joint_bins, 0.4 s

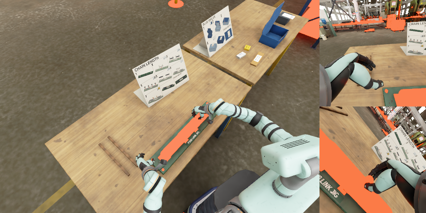R joints 68 30 -34 101 78 -115 76, 562 -48 972, 1 -1 -100, 94 34 0, 18, tips 13 23 104, 18 55 105, 4 53 105. L joints 15 64 24 130 91 -98 110, 469 348 1049, 36 -53 -76, -82 -57 0, 41, tips 12 -12 105, 18 -66 106, 4 -66 106. Torso joints 209. Base. Camera 169 466 1916, 50 -31 -81, -53 -85 0

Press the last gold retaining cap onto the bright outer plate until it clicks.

128 129 128 128 128 128 127 8 128 128 128 128 128 128 128 128 128 128 128 128 128 128 128 128 131 128 128 128 128 128 128 128 128 128 128 128 128 128
